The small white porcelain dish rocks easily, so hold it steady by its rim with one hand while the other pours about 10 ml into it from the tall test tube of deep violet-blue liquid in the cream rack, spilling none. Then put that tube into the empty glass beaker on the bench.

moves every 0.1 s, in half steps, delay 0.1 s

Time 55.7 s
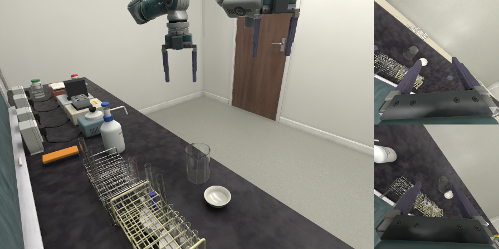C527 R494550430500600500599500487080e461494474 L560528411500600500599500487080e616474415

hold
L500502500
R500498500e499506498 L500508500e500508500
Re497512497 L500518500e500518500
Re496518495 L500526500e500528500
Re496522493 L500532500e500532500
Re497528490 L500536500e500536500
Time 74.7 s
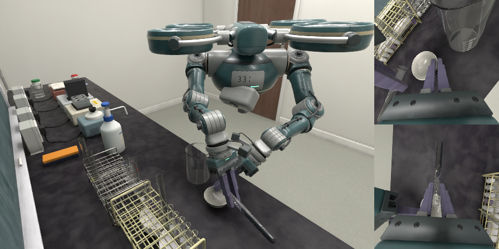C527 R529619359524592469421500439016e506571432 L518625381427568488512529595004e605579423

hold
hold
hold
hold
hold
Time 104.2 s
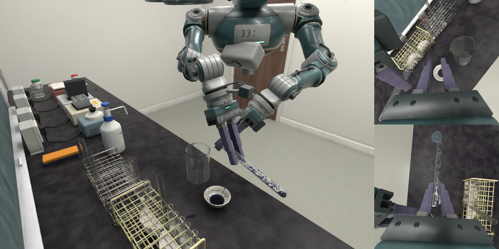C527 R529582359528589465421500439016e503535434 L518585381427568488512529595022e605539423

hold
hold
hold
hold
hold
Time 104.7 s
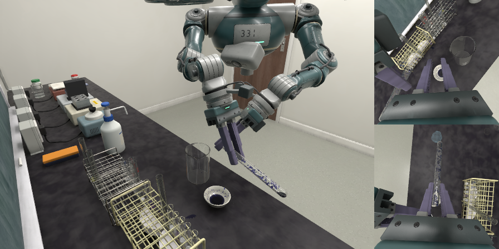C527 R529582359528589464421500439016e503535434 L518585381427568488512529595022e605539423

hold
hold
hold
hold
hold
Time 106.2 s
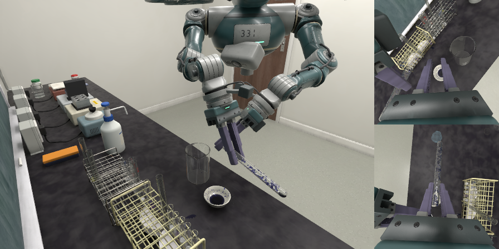C527 R529582359528589464421500439016e503535434 L518585381427568488512529595022e605539423

hold
hold
hold
hold
hold
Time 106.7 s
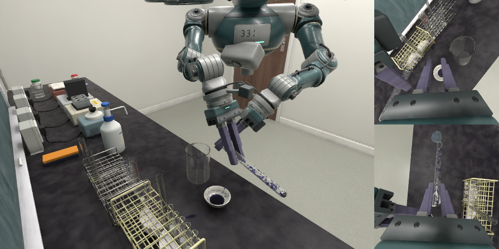C527 R529582359528589464421500439016e503535434 L518585381427568488512529595022e605539423

hold
hold
hold
hold
hold
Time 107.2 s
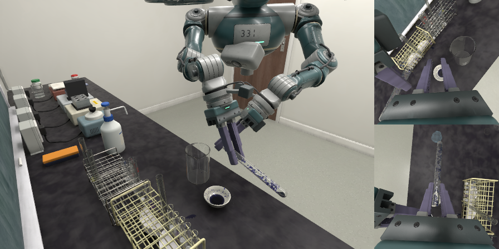C527 R529582359528589464421500439016e503535434 L518585381427568488512529595022e605539423

hold
hold
hold
hold
hold
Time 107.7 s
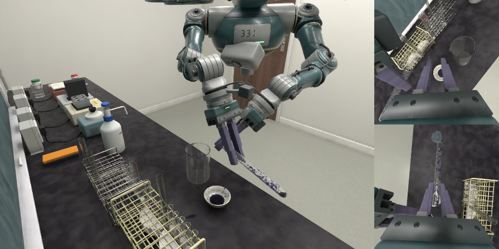C527 R529582359528589464421500439016e503535434 L518585381427568488512529595022e605539423

hold
hold
hold
hold
hold
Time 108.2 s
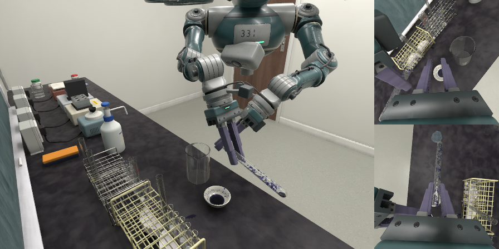C527 R529582359528589464421500439016e503535434 L518585381427568488512529595022e605539423

hold
hold
hold
hold
hold
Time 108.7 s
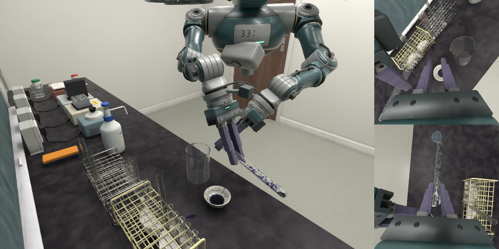C527 R529582359528589464421500439016e503535434 L518585381427568488512529595022e605539423

hold
hold
hold
hold
hold
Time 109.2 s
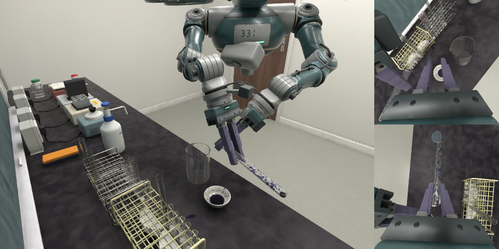C527 R529582359528589464421500439016e503535434 L518585381427568488512529595022e605539423

hold
hold
hold
hold
hold
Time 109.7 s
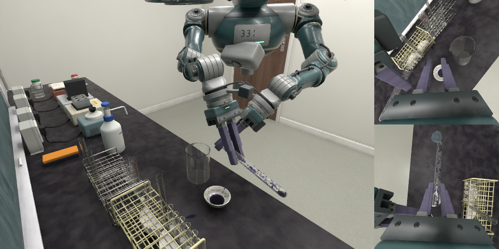C527 R529582359528589464421500439016e503535434 L518585381427568488512529595022e605539423

hold
hold
hold
hold
hold
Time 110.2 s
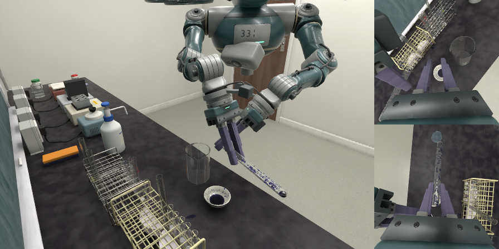C527 R529582359528589465421500439016e503535434 L518585381427568488512529595022e605539423

hold
hold
hold
hold
hold
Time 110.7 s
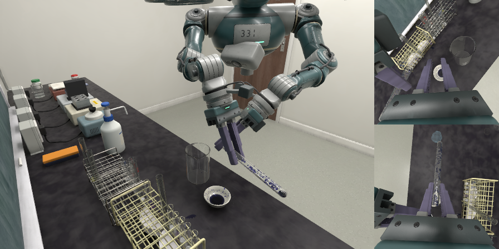C527 R529582359528589464421500439016e503535434 L518585381427568488512529595022e605539423

hold
hold
hold
hold
hold
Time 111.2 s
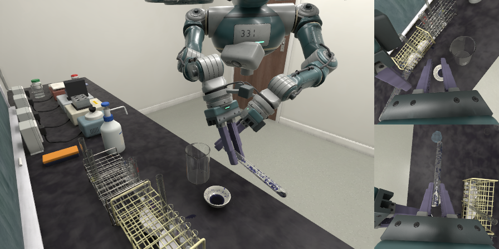C527 R529582359528589464421500439016e503535434 L518585381427568488512529595022e605539423

hold
hold
hold
hold
hold
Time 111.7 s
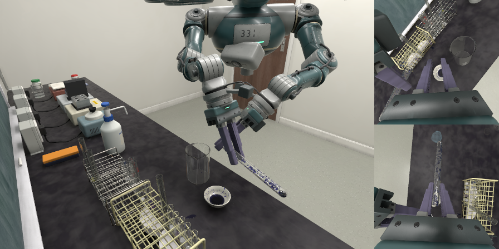C527 R529582359528589464421500439016e503535434 L518585381427568488512529595022e605539423

hold
hold
hold
hold
hold
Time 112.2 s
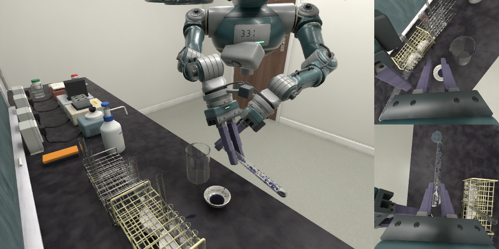C527 R529582359528589464421500439016e503535434 L518585381427568488512529595022e605539423

hold
hold
hold
hold
hold
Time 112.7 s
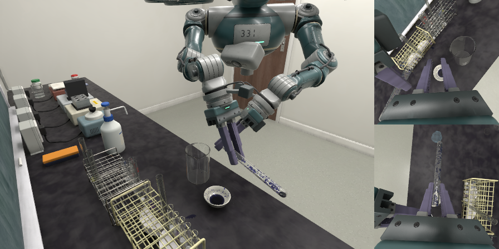C527 R529582359528589464421500439016e503535434 L518585381427568488512529595022e605539423

hold
hold
hold
hold
hold
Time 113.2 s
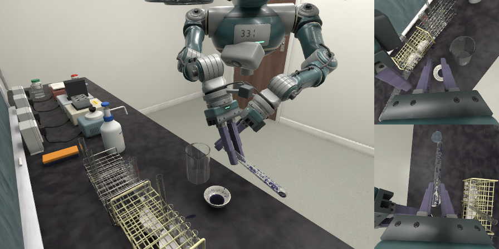C527 R529582359528589464421500439016e503535434 L518585381427568488512529595022e605539423

hold
hold
hold
hold
hold
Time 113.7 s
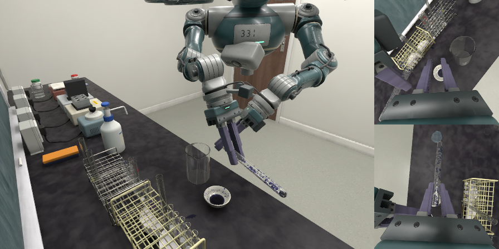C527 R529582359528589464421500439016e503535434 L518585381427568488512529595022e605539423

hold
hold
hold
hold
hold
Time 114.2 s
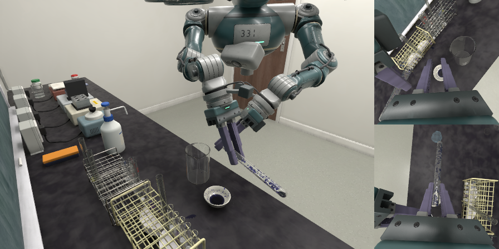C527 R529582359528589464421500439016e503535434 L518585381427568488512529595022e605539423

hold
hold
hold
hold
hold
